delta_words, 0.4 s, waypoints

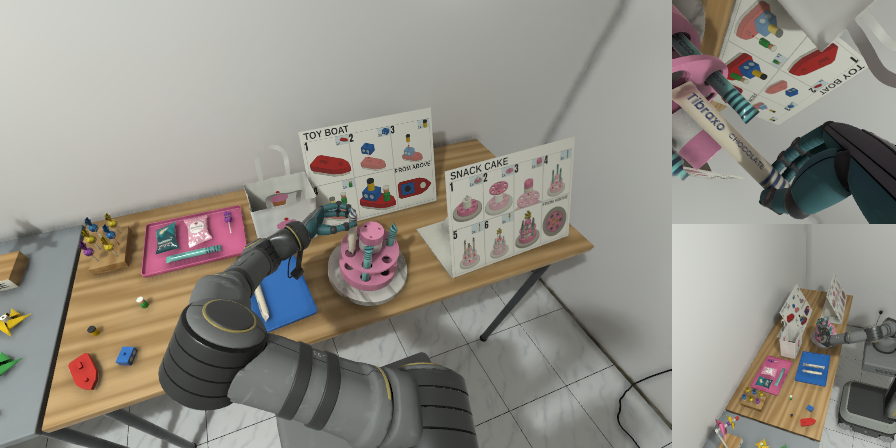R 34 539 496, 100 1 6, -6 0 100, 16, tips 13 24 105, 18 52 105, 3 53 105. Base. Camera 773, 0 75 66, 100 0 0

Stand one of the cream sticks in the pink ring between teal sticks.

R left 2 down 11 away 1 close 15t500506499i500497499m500498499 B500500500
